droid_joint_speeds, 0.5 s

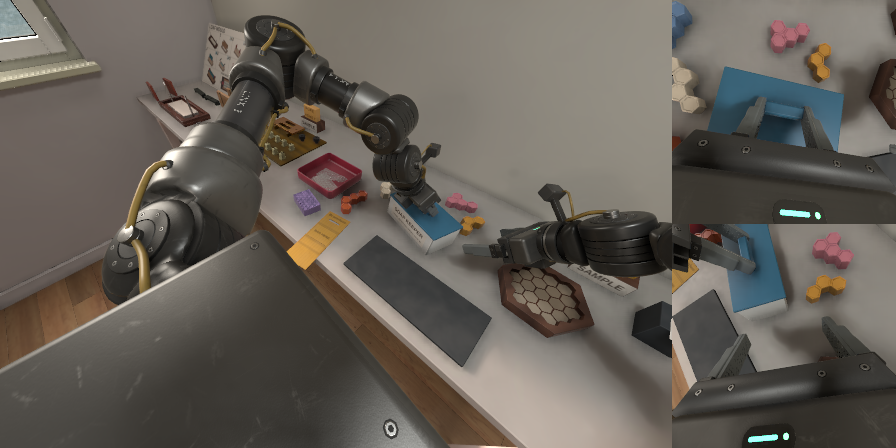R joints 86 12 -83 91 -56 -7 -88, 562 95 102, 19 62 -76, 96 -29 0, 100. L joints 110 47 -118 124 -51 -29 -34, 565 260 89, 60 -14 -78, -23 -97 0, 49. Torso joints 678. Base. Camera 95 59 522, 43 51 -75, 77 -64 0

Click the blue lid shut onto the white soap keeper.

[0.00, 0.01, 0.01, 0.04, -0.01, -0.02, 0.02, 0.09, 0.08, 0.03, 0.03, 0.09, -0.06, -0.02, 0.06, 0.63, 0.000, 0.000, 0.000, 0.000]
